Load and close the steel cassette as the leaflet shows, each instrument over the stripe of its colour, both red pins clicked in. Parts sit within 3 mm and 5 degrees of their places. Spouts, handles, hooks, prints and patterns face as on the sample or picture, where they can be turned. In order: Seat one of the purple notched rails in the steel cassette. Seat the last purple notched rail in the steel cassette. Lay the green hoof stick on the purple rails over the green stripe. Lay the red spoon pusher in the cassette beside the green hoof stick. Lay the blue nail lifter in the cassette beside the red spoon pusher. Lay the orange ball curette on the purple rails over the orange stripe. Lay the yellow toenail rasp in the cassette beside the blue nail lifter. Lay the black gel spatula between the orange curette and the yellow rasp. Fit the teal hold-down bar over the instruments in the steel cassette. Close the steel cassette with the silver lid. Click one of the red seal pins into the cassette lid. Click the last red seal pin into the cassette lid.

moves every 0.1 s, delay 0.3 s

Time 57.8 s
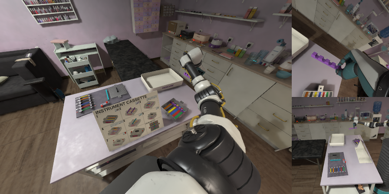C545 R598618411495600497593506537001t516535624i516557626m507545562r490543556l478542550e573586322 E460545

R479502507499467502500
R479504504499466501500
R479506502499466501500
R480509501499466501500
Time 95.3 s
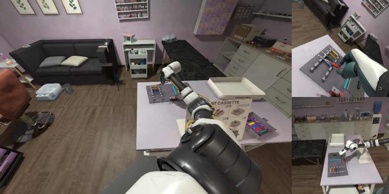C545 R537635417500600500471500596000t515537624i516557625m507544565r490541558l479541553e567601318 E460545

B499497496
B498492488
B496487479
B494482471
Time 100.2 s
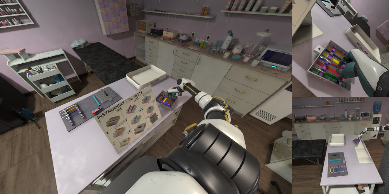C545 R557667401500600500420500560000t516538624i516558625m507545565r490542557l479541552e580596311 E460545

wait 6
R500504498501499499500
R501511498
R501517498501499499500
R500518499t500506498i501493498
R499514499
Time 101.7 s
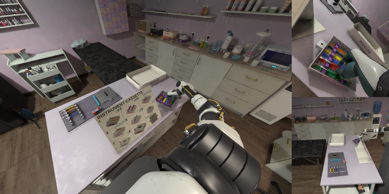C545 R557674401501600501420500559000t516538624i516557625m507545565r490542557l479541552e574601312 E460545

hold
hold
hold
hold
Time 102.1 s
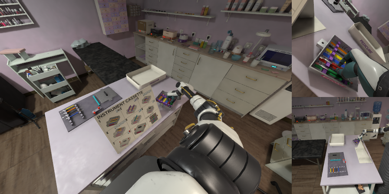C545 R557676401501600501419500559000t515537624i516557625m507545565r490542557l479541552e573602312 E460545

hold
hold
Rt500503499i500497499
Rt499500500i500499500
Rt500498500i500502500
Rt500497500i500503500
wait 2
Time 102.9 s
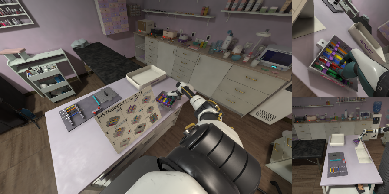C545 R557676401501600501419500559000t515537625i516558626m507545565r490542557l479541552e573602312 E460545

hold
Rt500498500
R499495498
R500489498
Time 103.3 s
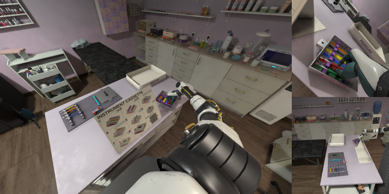C545 R557676401501600501419500559003t515535624i516560626m507545565r490542557l479541552e573602312 E460545

R500481499t501498501
R500475499t501499500m500499503r500500502l500499502
R500469503t500498500i499502500m500499504r500497504l501498503
R501465509499501499500r500498506l500499505
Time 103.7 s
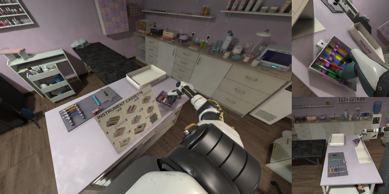C545 R558674401501600501420500559004t515534624i516560626m507545565r490542557l479541552e575601312 E460545

R498457515497504497500m500498504
R491448518495508494500m500499504r500501503l500500503
R481443517495512494500r500500502
R471443514496517495500m499500502r500500502l501500502
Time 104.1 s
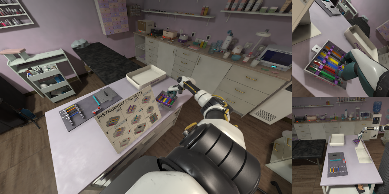C545 R558661404502600500420501560007t515532624i515562626m507544569r490540562l479539556e579595313 E460545

R467452508499519499500m499500502r500500502
R467464503504520503500m500501502
R473478499507517505500
R481489496506512505500m500501501
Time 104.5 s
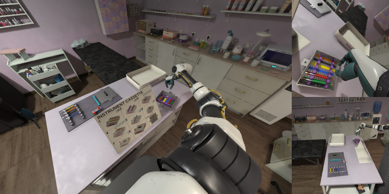C546 R550639411508599493434511574006t515531624i515563626m506542572r490540565l479539559e575592318 E460545

R489496496504507504500
hold
hold
R499498499
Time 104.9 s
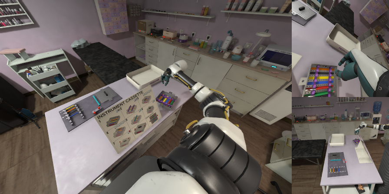C545 R540632412502600500450501587007t515531624i515563626m506543574r490540566l479539560e578591316 E460545

hold
B500501501
B502505509
B504514525
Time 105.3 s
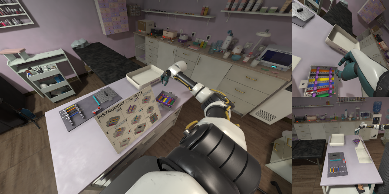C545 R539632411501600500451500587007t515531624i515563626m506544574r490540566l479539560e579591315 E460545

B506524542
B508532556
B509536564
B509538565
